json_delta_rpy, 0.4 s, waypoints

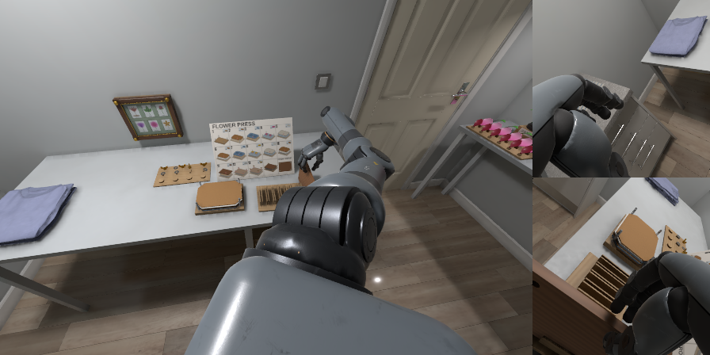R 128 -759 181, -1 0 -100, 89 45 -1, 21, tips 17 29 123, 25 66 124, 6 66 124, -13 40 66. L 497 161 578, 0 0 -100, -100 0 0, 96, tips 17 13 122, 29 -106 123, 6 -107 125, -18 -107 121. Base. Head -70 45. Camera 78 -77 772, 25 -67 -70, -94 -35 0

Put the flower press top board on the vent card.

{"right": {"position": {"x": 0.4, "y": 0.2, "z": -11.6}, "rotation": {"roll": -0.1, "pitch": 0.0, "yaw": 0.0}, "thumb": {"thumb_x": 0.1, "thumb_y": -0.2, "thumb_z": 0.0}, "index": {"index_x": -0.4, "index_y": -0.6, "index_z": 0.0}, "middle": {"middle_x": 0.0, "middle_y": 0.1, "middle_z": 0.0}, "ring": {"ring_x": 0.0, "ring_y": 0.0, "ring_z": 0.1}}, "left": {"position": {"x": 0.1, "y": 0.2, "z": -0.1}}, "base": {"forward": 0.1, "left": 0.0, "turn_left": 0.0}, "head": {"pan": 0.1, "tilt": 0.0}}
